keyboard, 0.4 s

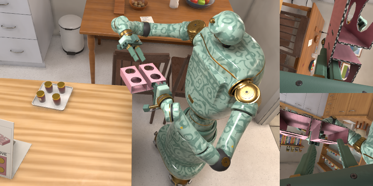R 90 818 902, 50 30 -81, 67 47 58, 42. L 150 846 773, -35 22 91, -6 -98 21, 2. Base. Camera 1225, 9 76 64, 99 -11 0

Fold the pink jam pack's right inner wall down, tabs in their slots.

R> d9 r1 s12 i2 q7 j31 z16 L> a8 f1 k11 q1 l2 x2
